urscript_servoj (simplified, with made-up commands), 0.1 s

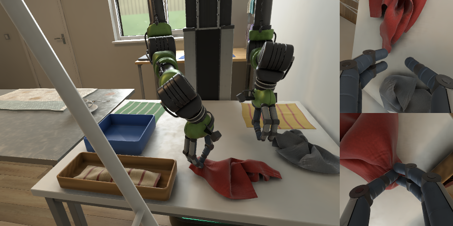R joints -19 25 63 34 -100 66, 555 -1 49, 8 -1 -100, 69 -72 6, 0, tips 0 -5 145, 12 4 147, -12 5 146. L joints -3 -6 110 11 -113 19, 468 186 94, 48 1 -87, -84 -26 -47, 27, tips 0 22 145, 12 -22 146, -12 -21 147. Torso joints 691. Base. Camera 1071 42 451, -88 -21 -42, -19 98 -7
right: servoj([-0.3241, 0.4318, 1.0983, 0.6012, -1.7536, 1.1533])
right: rq_move(255)
right: set_thumb([0.000, -0.005, 0.145])
right: set_index([0.012, 0.004, 0.147])
right: set_middle([-0.012, 0.005, 0.146])
left: servoj([-0.0543, -0.1088, 1.9269, 0.1843, -1.9753, 0.3335])
left: rq_move(201)
left: set_thumb([0.000, 0.022, 0.145])
left: set_index([0.012, -0.022, 0.146])
left: set_middle([-0.012, -0.021, 0.147])
set_torso([0.691])
set_base([0.000, 0.000, 0.0000])

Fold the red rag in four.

right: servoj([-0.3151, 0.4189, 1.1310, 0.5776, -1.7993, 1.0981])
right: rq_move(254)
right: set_thumb([0.000, 0.020, 0.130])
right: set_index([0.012, -0.017, 0.136])
right: set_middle([-0.012, -0.013, 0.136])
left: servoj([-0.0663, 0.0061, 1.8025, 0.2384, -1.9853, 0.4240])
left: set_middle([-0.012, -0.022, 0.147])
